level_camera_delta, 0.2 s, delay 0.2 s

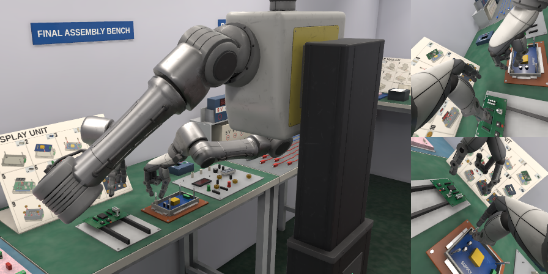R -161 559 1253, -5 100 2, -93 -5 37, 7, tips 16 34 134, 16 67 135, 7 47 77, -11 43 70. L -274 509 1203, 0 100 0, -2 0 -100, 87, tips 10 1 134, 26 -102 135, 7 -102 136, -11 -43 71. Base. Camera 1418, 0 28 96, 100 0 0

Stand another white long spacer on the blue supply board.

R512467531500500500501t500500500i500500500m500500502r500500502 L500500500500500500499t500500500i500500500m500500500r500499500 B500500500
